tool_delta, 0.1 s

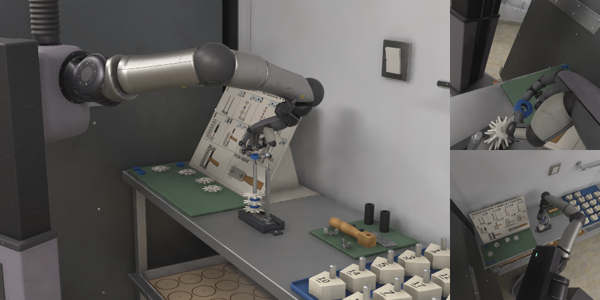R 68 437 1555, -22 93 -30, -83 -2 55, 11, tips 14 23 91, 15 54 92, 6 38 53, -9 36 47. Base. Camera 593, 0 26 97, 100 0 0

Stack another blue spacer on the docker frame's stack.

R496500509500500500489t500503499i501494497m500500501r500500500 B500500500
